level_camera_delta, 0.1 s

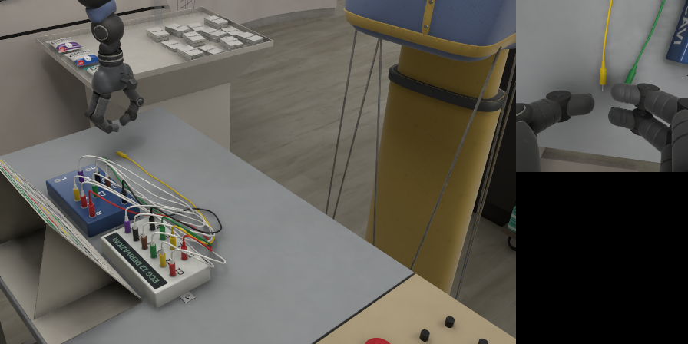R -341 745 1368, 0 100 0, -68 0 -74, 16, tips 0 -20 158, 15 19 160, -15 18 160. Base. Camera 836, 2 54 84, 100 -3 0

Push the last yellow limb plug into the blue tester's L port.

R500508499500500500501t500500501i500500500m500500500
